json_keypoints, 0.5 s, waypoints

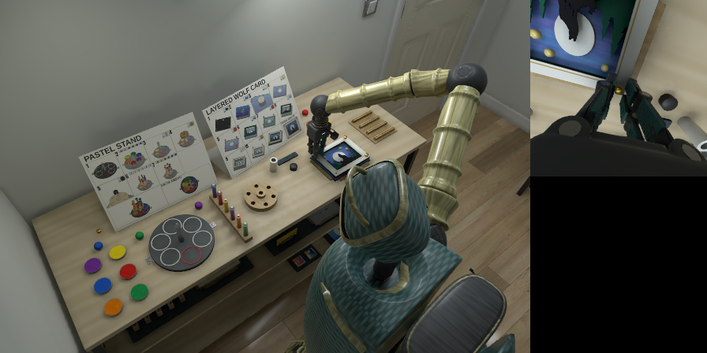R 644 -434 48, -1 1 -100, 9 100 0, 17. Base. Camera -113 495 1257, 49 -43 -76, -65 -76 0
{"arm": {"points": [644.5, -434.5, 168.5, 642.1, -452.3, 48.4, 645.4, -415.2, 48.6]}, "base": [0.0, 0.0, 0.000]}

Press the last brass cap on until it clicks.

{"arm": {"points": [687.7, -326.3, 272.4, 680.2, -349.2, 152.4, 695.3, -303.3, 152.4]}}
